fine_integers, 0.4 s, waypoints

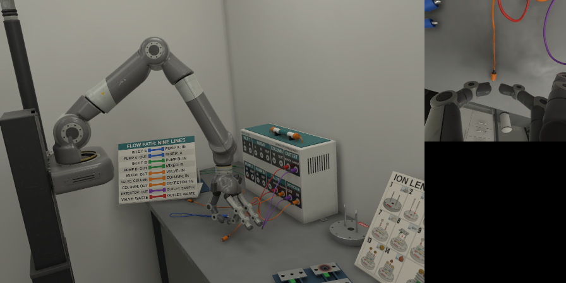R 495 -232 64, -13 -13 -98, 45 -89 6, 14, tips 0 -20 158, 30 123 159, 0 17 160, -30 125 157. Base. Camera 2 -1414 689, 36 90 -25, 91 -40 -11
49483,-23205,6447,29517,6875,-2396,1350,0,-1974,15805,3034,12255,15898,0,1706,15977,-3035,12461,15686,0,0,0

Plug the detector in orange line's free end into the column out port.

50009,-23207,380,29641,6338,-2373,1428,0,-1926,15765,3034,12561,15592,0,1695,15959,-3034,12479,15643,14,0,5
